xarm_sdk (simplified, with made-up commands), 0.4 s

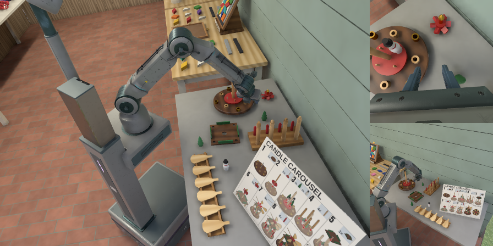R 521 -394 94, 52 10 -85, 18 -98 0, 45. Base. Camera -507 -926 1027, 51 53 -67, 62 -78 -14
arm.set_servo_cartesian([521.2, -394.5, 94.2, -179.8, -31.7, 10.2])
arm.set_gripper_position(348)
base.move(0.0, 0.0, 0.0)

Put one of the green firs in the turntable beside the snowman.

arm.set_servo_cartesian([507.4, -415.1, 92.4, -179.8, -32.7, -7.7])
base.move(-0.1, 0.0, 0.0)
